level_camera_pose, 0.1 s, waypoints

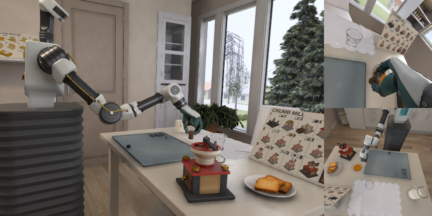R 154 250 1100, -2 100 2, 100 2 -3, 23, tips 16 27 124, 24 65 125, 6 65 125, -10 43 56, -22 42 51. Base. Camera 1143, 0 12 99, 100 -3 0
R538563525498600502600502497023t500500500i500500500m500500500r500500500l500500500 B500500500

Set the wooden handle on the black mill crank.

R540554501498600502600502496009t501512497i499493498m500494498 B500500499
